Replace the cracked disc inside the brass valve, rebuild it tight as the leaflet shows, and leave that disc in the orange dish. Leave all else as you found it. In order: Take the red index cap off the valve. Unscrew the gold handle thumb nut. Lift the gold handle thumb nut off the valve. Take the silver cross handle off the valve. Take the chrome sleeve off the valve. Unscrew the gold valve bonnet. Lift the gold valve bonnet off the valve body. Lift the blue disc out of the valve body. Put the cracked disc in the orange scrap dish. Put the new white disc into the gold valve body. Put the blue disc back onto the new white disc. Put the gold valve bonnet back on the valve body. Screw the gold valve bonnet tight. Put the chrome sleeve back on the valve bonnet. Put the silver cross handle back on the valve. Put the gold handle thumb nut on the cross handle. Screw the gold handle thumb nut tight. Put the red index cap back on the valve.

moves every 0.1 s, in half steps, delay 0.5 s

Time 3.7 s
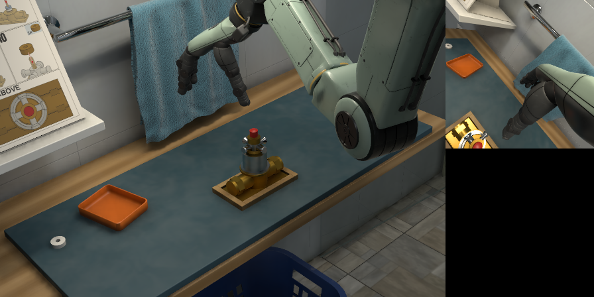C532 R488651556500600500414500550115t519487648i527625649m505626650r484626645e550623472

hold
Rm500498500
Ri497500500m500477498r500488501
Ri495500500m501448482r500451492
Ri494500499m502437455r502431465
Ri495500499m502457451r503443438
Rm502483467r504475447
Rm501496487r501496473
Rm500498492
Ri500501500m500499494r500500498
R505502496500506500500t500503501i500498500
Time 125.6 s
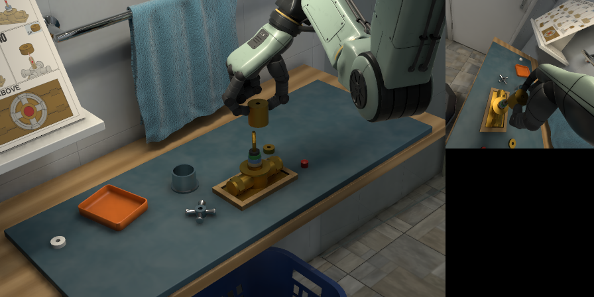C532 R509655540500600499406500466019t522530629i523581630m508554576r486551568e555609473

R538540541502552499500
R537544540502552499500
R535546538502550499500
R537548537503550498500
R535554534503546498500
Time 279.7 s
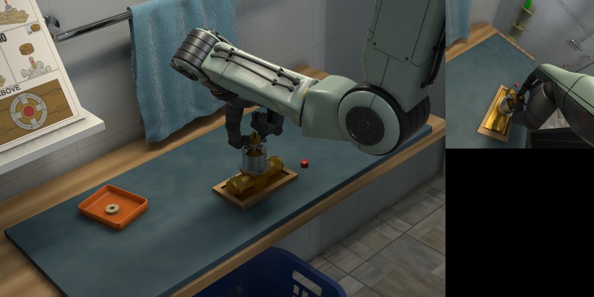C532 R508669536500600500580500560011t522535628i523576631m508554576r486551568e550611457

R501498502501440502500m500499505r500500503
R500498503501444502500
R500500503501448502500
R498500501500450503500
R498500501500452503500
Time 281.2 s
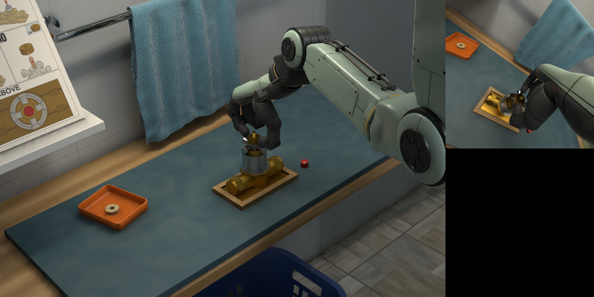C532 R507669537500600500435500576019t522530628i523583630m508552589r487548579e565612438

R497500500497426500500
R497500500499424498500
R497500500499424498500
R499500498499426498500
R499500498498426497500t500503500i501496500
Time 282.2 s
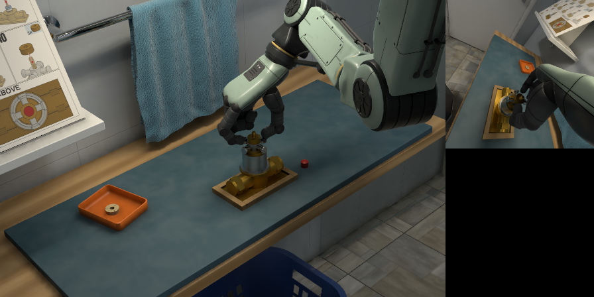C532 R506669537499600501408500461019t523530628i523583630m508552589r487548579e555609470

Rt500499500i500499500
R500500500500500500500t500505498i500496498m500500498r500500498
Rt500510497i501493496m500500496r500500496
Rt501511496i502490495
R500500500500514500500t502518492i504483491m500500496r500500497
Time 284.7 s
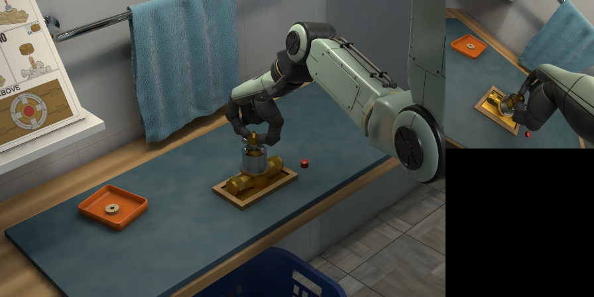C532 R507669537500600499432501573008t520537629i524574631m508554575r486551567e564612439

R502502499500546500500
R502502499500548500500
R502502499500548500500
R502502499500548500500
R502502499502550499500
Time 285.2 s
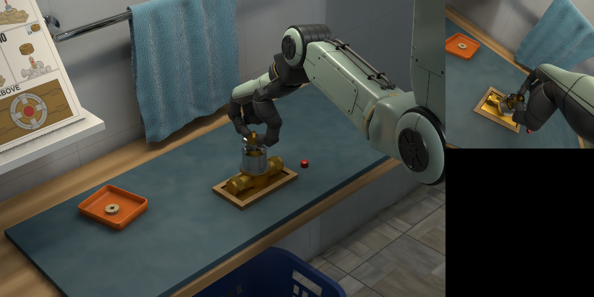C532 R507669537500600499438501578008t520537629i525574631m508554575r486551567e565612438

R502502499502550499500
R502502499500544500500
R502500499500530500500
Rt509528483
hold
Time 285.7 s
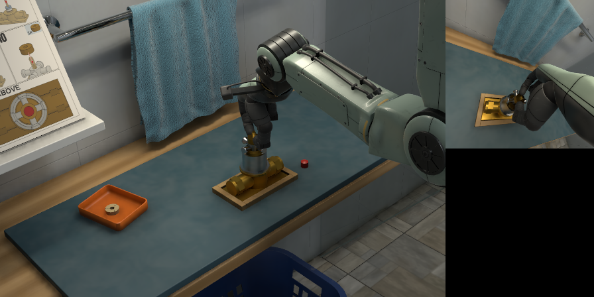C532 R508669537500600499482501598008t520537629i525574631m508554575r486551567e567611438

hold
R500500500500516500500
R502500499500530500500
R500502497500542500500
R499502498500550500500
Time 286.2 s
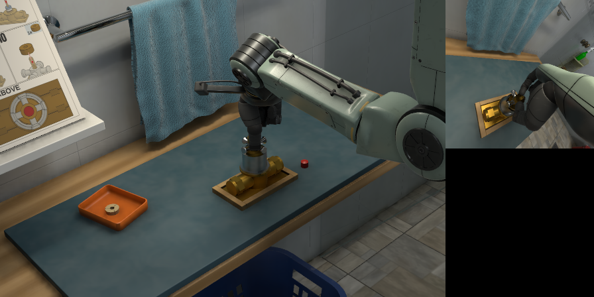C532 R508669537500600500514500599008t520537629i525574631m508554575r486551567e566612442

R499500498498554501500
R499500498498554501500
R499502498499554498500
R500502497499552498500
R500502497499548498500t511528483i505474483
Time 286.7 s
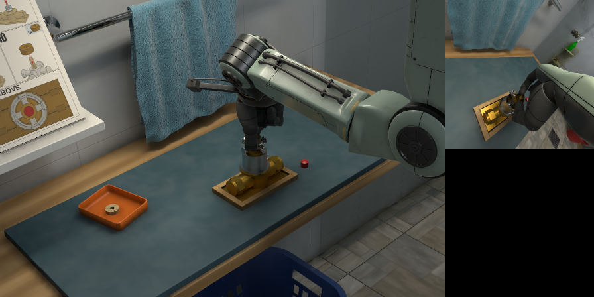C532 R508669536500600500533500595008t520537629i525574631m508554575r486551567e563612445

R500500497497540500500
R500500497498524501500
hold
hold
hold
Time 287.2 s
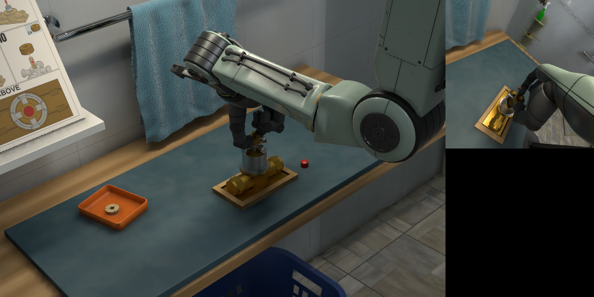C532 R508669536500600501574500567008t519537629i525574631m508554575r486551567e553612455

R498502501500512500500
R498502501500522500500
R497502500500526500500
R496502501500526500500
R498502501497526500500
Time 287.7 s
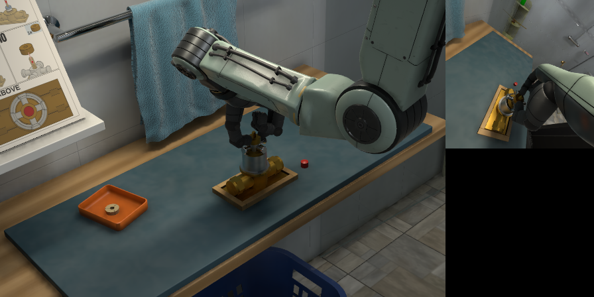C532 R508669536500600500585500553008t521537629i524574631m508554575r486551567e548611458

R498502501498524501500
R498502501500516500500
hold
hold
Rt508522489i504480489
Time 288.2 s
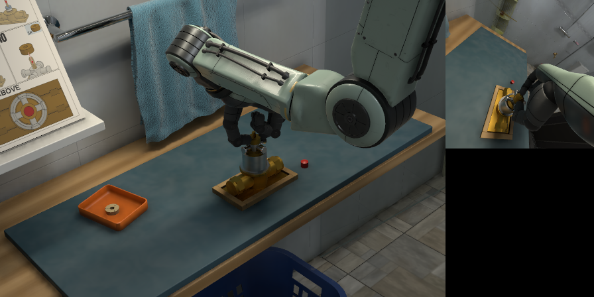C532 R508669535500600501592500538008t521537629i524574631m508554575r486551567e545610462

R498500501t503508497i501493497
Rt500499500i499500500
Ri499501500
Rt501499500
Rt501499500i500501500
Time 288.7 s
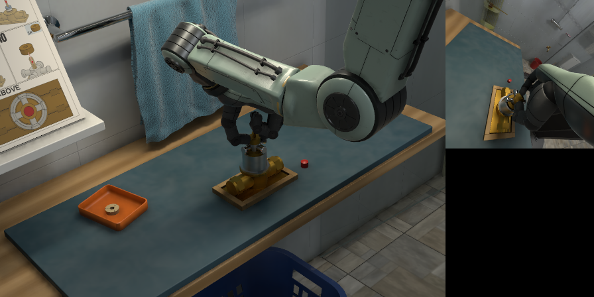C532 R508669535500600500596500529008t521537629i524574631m508554575r486551567e543609464

Rt501496500i500503500
Rt501492500i499507499m500499504r500499503
Rt501493500i499508499m500498508r500498507
Rt501498500i499504500m500498509r500497508
Rm500500507r500499507
Rm500501506r500500505
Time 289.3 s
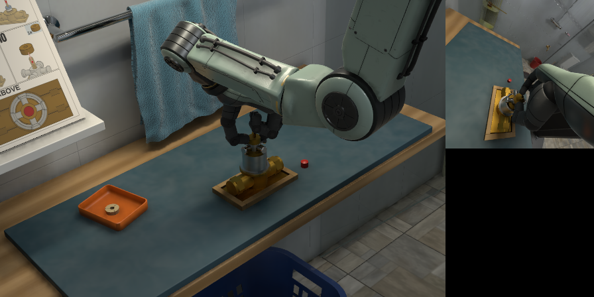C532 R507669535500600500596500528010t520536629i524576631m508554575r486551567e542609464

Rr500500503
R500498500
R500496500500498500500r500500501
R500490500500490500500
R500482500500480500500
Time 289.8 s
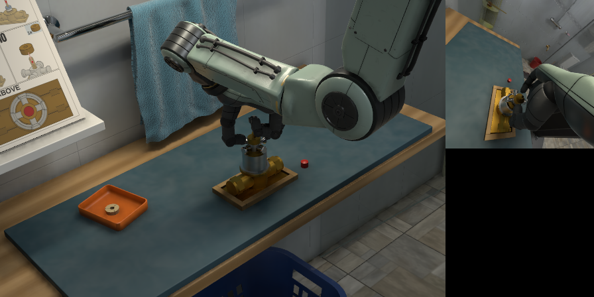C532 R507669535500600500596500528020t522529629i523584631m508552585r487548576e542609464

R500472500500472500500
R501466502500468500500t500502500i500498500
R504468502500474500500t500501500i500499500
R505474503500480500500t501507498i501493497m500500499r500500499
R512482508500472500500t500501500i500498500m499500501r500499500
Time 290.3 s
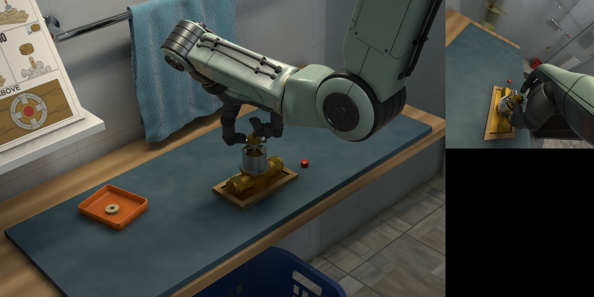C532 R507668536500600500596500529020t522529629i523583631m508553589r487549579e543609464

R521492514500460500500t500501500r500500501
R531506516500450500500t500507498i501493498m500500499r500500499
R533518520501442502500t500499500i500499500m500499500r500501500
R535526521503438500500t500499501i500501501
R532530521503438500500m500500501r500500501
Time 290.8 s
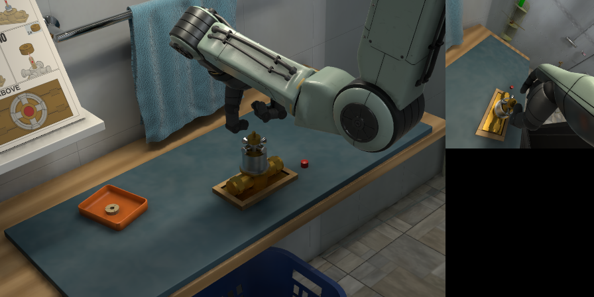C532 R508660536500600500584500554016t522532628i523580630m508553589r487549579e548611459

R531530519501442502500
R528530519501446502500
R525530516504452502500
R524530514504456502500
R522528515501458502500
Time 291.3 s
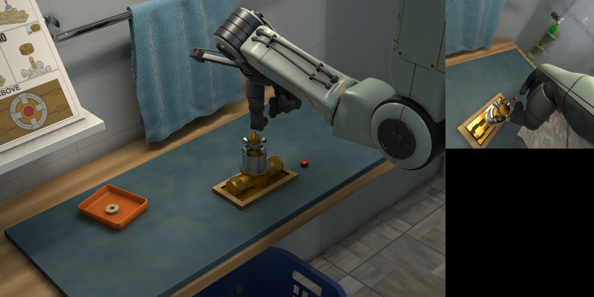C532 R516662541500600499549501587011t522534628i523577630m508552589r487549579e560612448

R521528514500458500500
R521528514501460502500
R521528514501462502500
R521526514500462500500
R520524512500462500500
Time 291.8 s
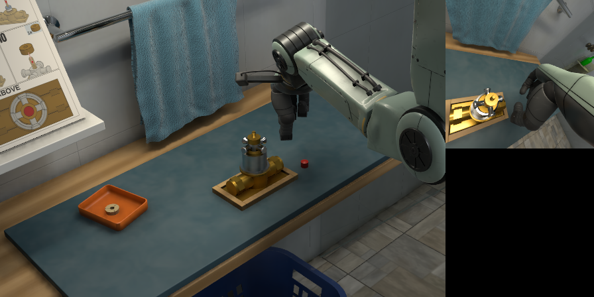C532 R523670546500600500500500600012t522534629i523579631m508552590r487549580e565612439

R518524514501462502500
R517524512500466500500
R514520512502470499500
R511514507500480500500
R507506502500490500500
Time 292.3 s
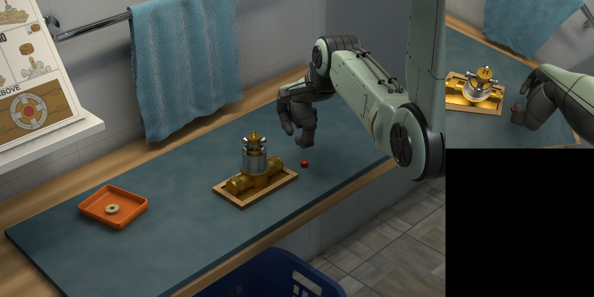C532 R528677549500600499465501594012t522534629i523579631m508552590r487549580e562612440

R503502500
R500500500500498500500
hold
hold
hold
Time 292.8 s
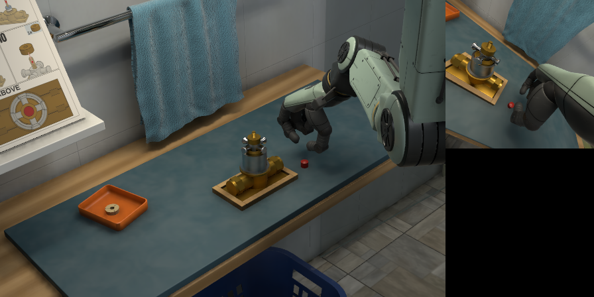C532 R533684553500600500437500577012t522534629i523579631m508552590r487549580e561612448

R502512499
R500526497
R500536497
R502540499
R500534500
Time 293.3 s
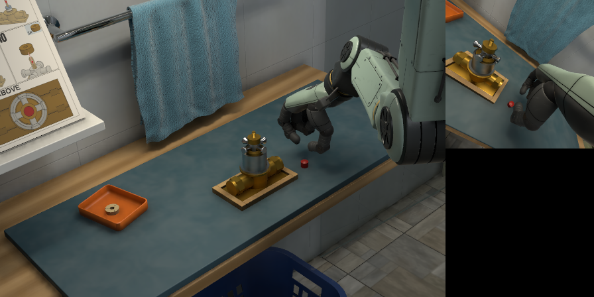C532 R534684553500600500435500576012t522534629i523579631m508552590r487549580e561612449

R499524498t500502500i500498500
R499514498t500505500i500495500
R500508500
Ri501495500
Ri501495500
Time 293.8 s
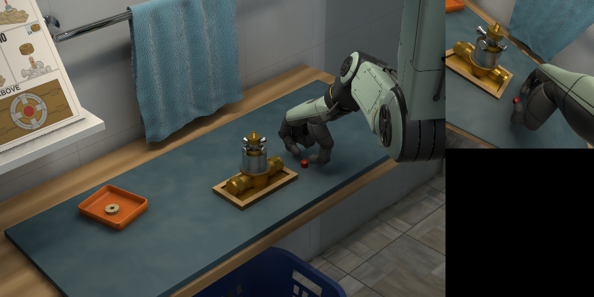C532 R534691553500600500435500576012t522534629i523579631m508552590r487549580e561612450

Rt500501500i501495500
Rt500498499i500499499
Rt500502498i500497498m500500498r500500498
Rt501507496i501493496m500499496r500500496
Rt501510496i501491495
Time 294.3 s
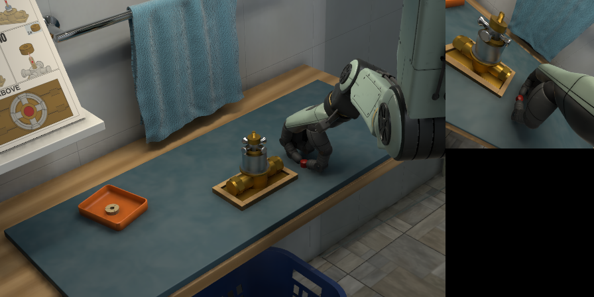C532 R534695553500600500435500576005t522539629i524573631m508552590r487549580e561612451

Rm500500496r500500496
R499498498t501510497i502491496m500500496r500500497
R499484498m500500496r500500497
R499466498i502490496m500500496r500501497
R488446492m500500496r500501497
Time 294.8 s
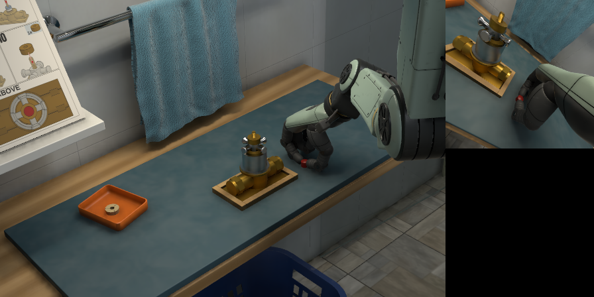C532 R534695553500600500435500576002t522539627i524569630m508552587r487549577e561612451

R472432484
R457424475m500501497r500501497
R444422468
R436424464
R432428462m500501499r500501499
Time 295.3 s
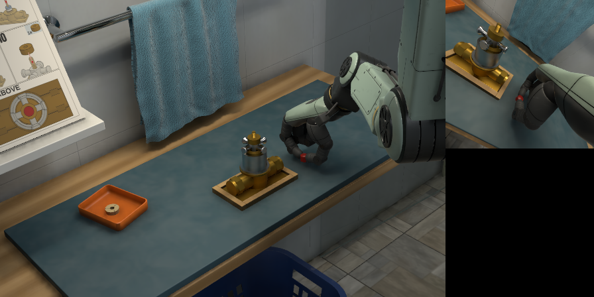C532 R533690552500600500435500576001t522540628i525569630m508552580r487549572e561612450

R435440463
R443454466
R459474477
R474494487
R488506494
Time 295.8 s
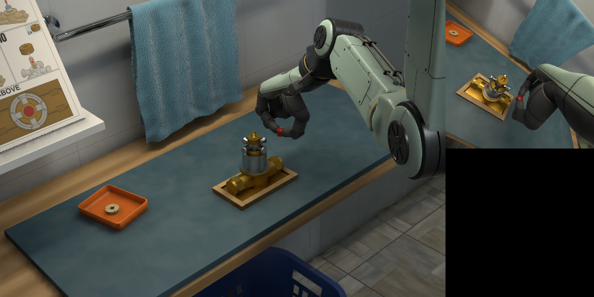C532 R519669544500600500435500576002t522540628i525569631m508553577r487551568e562612441

R497510500
R500508500
hold
hold
hold
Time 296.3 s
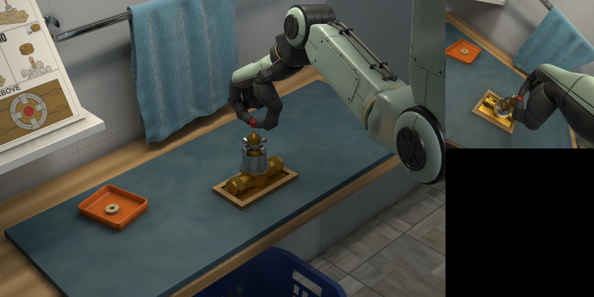C532 R507661537500600500435500576002t522540628i525569631m508554576r487551568e564612439

R501502502
R501504502
R500506500
R500506500
R500508500
R500508500
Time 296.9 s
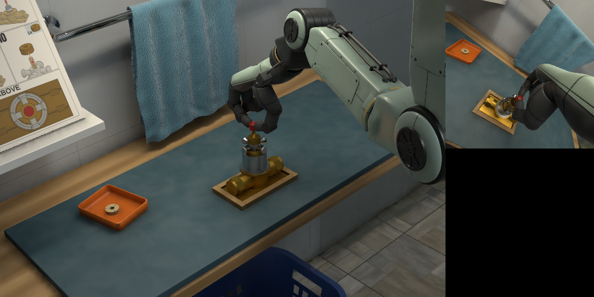C532 R507662537500600500435500576002t522540628i525569631m508554576r487551568e565612439

R500508500
hold
hold
hold
R500502500t503515493i503485491
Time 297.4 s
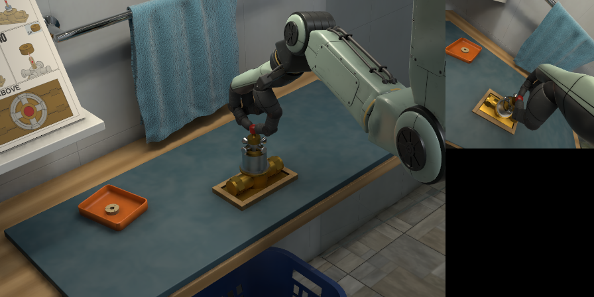C532 R507664537500600500435500576002t522540628i525569631m508554576r487551568e564612439

R500506500t504519490i504481488
R500508500t504520490i501480487
R499508498t505521490i500479487
R500508497i504480488
R502510499
R502512499
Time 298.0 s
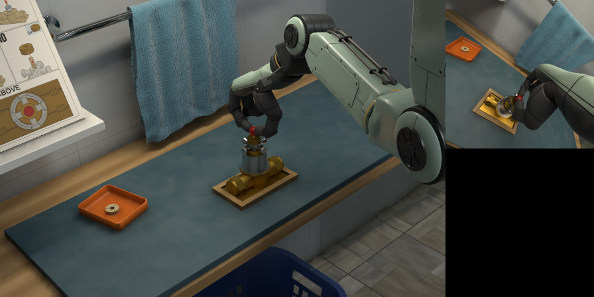C532 R507665538500600500435500576002t522540628i528569631m508554576r487551568e564612439

hold
hold
R500508497t501511495i502489494
R500504497t500499500i500499500
Ri500501500
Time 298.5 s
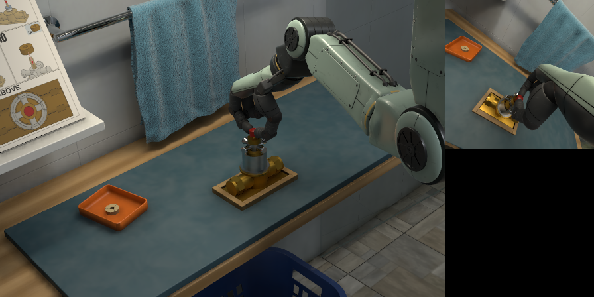C532 R507666538500600500435500576002t523541628i524569631m508554576r487551568e564612439

R500500500
Rt500500499i500501500
R500496500t500499500
R500488500t500495501i499505500m500500501r500500501
R500476500t500490502i499511499m500499506r500498505
R502462499t499489501i498513499m500500507r500499506
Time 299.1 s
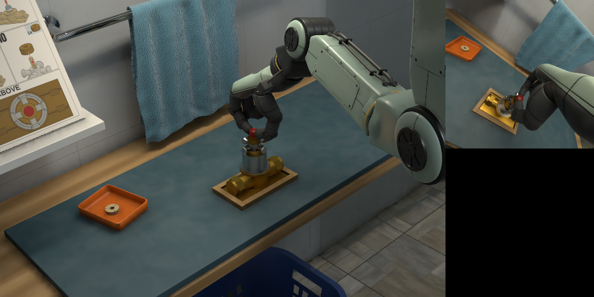C532 R507666538500600500435500576004t523539628i524570631m508554576r487551568e565612439

R504450499t499492500i499510500m500500507r500499507
R517446502t499497499m500500507r500499506
R532450502t500500499i500501500m500499506r500498505
R550460501t500501500r500499503
R564468503
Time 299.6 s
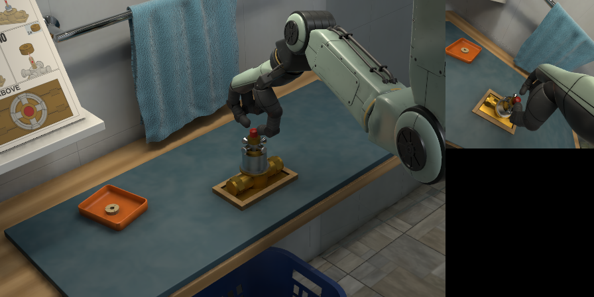C532 R507662537500600500435500576016t523531629i523579630m508553580r487550571e565612439

R572478504
R572486504
R561492503
R550496501
R535498503
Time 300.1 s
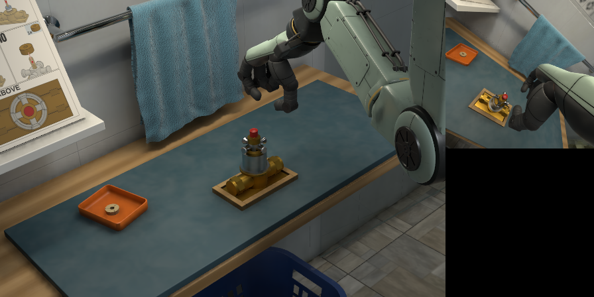C532 R516649538499600500435500576024t522526629i522586630m508552589r487548579e564612438

R522500503
R514500502
R507500499
R503500500
hold
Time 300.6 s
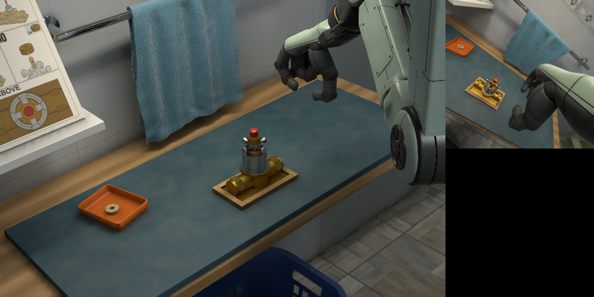C532 R533646538499600500435499576024t522526629i522586630m508552589r487548579e562611436

hold
hold
hold
hold
hold
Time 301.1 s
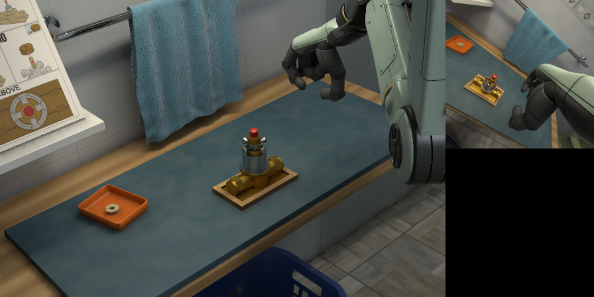C532 R536646539500600500435500576024t522526629i522586630m508552589r487548579e561611436

hold
hold
hold
hold
hold
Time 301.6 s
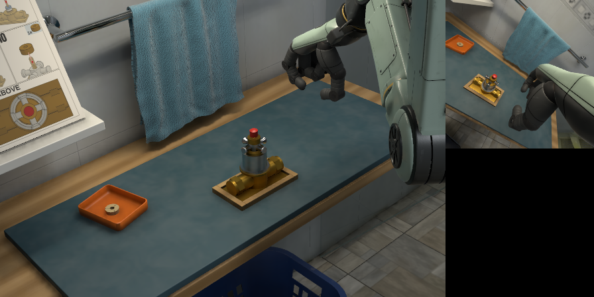C532 R536646539500600500435500576024t522526629i522586630m508552589r487548579e561611436

done
